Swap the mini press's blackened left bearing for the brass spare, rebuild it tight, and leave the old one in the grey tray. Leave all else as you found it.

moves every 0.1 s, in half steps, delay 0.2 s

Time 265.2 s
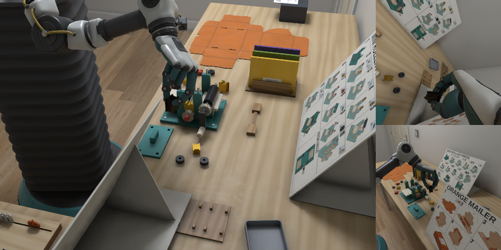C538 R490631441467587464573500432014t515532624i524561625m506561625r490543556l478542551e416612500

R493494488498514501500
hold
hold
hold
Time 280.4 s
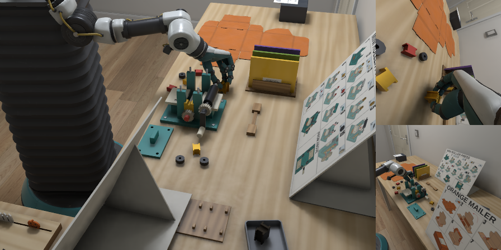C538 R528672528538587468565500576018t515529624i524562625m506562626r490540566l478539559e418627540

Rt500509498i499497499m500496498r500500498l500500499
R498494501t501516495i499495497m500493496r500500497l501500497
R498478501t502517494i499493497m500492496
R496456501t501517494i499491497m500491496r500500497l501501497
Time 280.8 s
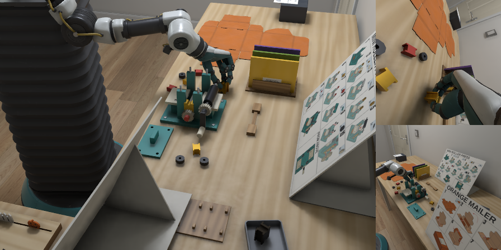C538 R528672528538587467565500576016t515530624i524561626m506561625r490540565l478539559e418628540

R488424492500494500500t501516495r500500497l501500498
R475400484500486500500l500500498
R462390472500478500500r500500497l500500498
R449392462500472500500
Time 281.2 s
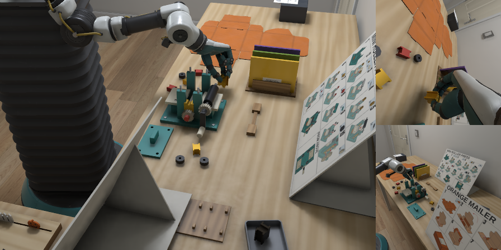C538 R527664527539587468563500577014t516531624i524561625m507560625r490540562l479540556e418628538

R439406451500466500500m499491497r500501497l500501498
R434426447499462502500
R437464452499464502500
R448500464501470502500r499501498l500501498
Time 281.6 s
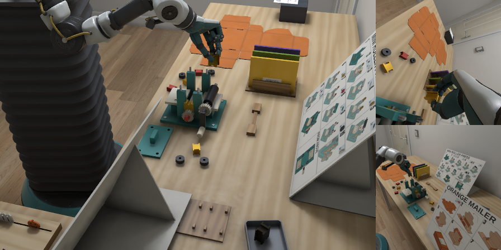C538 R515640518546586477544500590014t516531624i524560625m507560625r490541558l479540553e412626515

R470524481502482501500
R489532495
R498522501r500502499
hold
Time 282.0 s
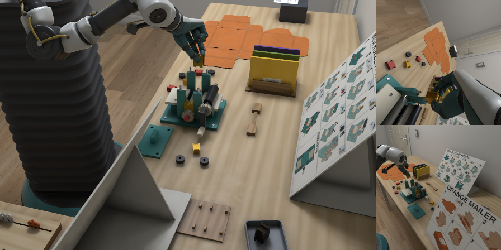C538 R507641512548586486527500596014t516531624i524560625m506560626r490542556l478541551e405623503

hold
hold
hold
R498500501501496498500
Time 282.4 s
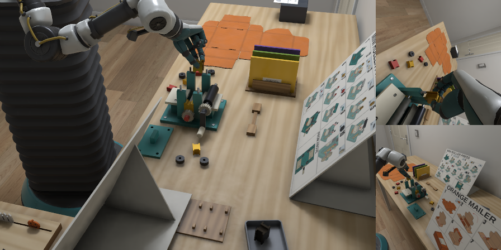C538 R507644512548586486527500596014t516531624i524560625m506560626r490543556l478541551e405623503

R498506501501494496500
R498508501
R498508501
R499506504
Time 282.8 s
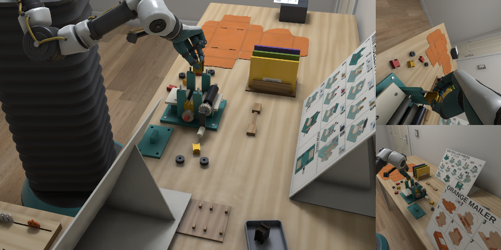C538 R507645512550586488525499597014t516531624i524560625m506560626r490543556l478541551e404623503

R499506504
R499502502
hold
hold
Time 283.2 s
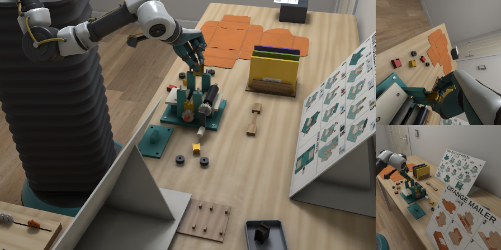C538 R507647512550586488525499597014t516531624i524560625m506560626r490543556l478541551e403624503

hold
R498506501
R498516501
R498526501
R498530501
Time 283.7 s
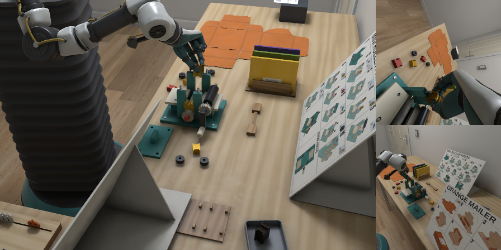C538 R507649512550586488525499597014t516531624i524560625m506560626r490543556l478541551e403624504

R497532503
R498530501
R498530501
R498528501
